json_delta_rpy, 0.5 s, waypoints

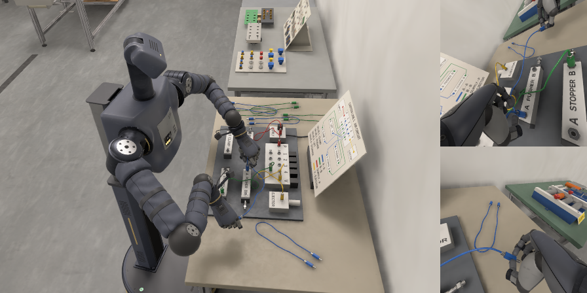R 404 -103 71, 20 32 -93, 71 -70 -9, 2, tips 18 34 106, 18 58 108, 6 45 63, -10 43 56, -22 42 51. L 375 209 84, 3 6 -100, -82 57 1, 9, tips 17 -30 107, 18 -64 108, 7 -44 71, -10 -40 63, -21 -39 58. Base. Camera 649 -961 1250, -24 71 -66, 96 29 -4

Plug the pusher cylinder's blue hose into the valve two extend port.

{"right": {"position": {"x": -30.6, "y": 10.9, "z": 58.0}, "rotation": {"roll": 21.7, "pitch": -21.2, "yaw": 7.6}, "grip": 0.00, "thumb": {"thumb_x": 0.1, "thumb_y": 8.5, "thumb_z": -4.1}, "index": {"index_x": 1.8, "index_y": -9.0, "index_z": -5.1}, "middle": {"middle_x": 0.0, "middle_y": 0.0, "middle_z": -0.1}, "ring": {"ring_x": -0.1, "ring_y": 0.2, "ring_z": -0.2}, "little": {"little_x": 0.7, "little_y": -0.8, "little_z": -0.1}}, "left": {"position": {"x": -0.9, "y": -0.7, "z": 36.0}, "grip": 0.49, "thumb": {"thumb_x": -2.2, "thumb_y": 25.3, "thumb_z": 16.6}, "index": {"index_x": -2.7, "index_y": -25.6, "index_z": 15.9}, "middle": {"middle_x": 0.0, "middle_y": -0.1, "middle_z": 4.0}, "ring": {"ring_x": 0.0, "ring_y": 0.1, "ring_z": 3.0}, "little": {"little_x": 0.7, "little_y": 0.5, "little_z": 1.6}}}
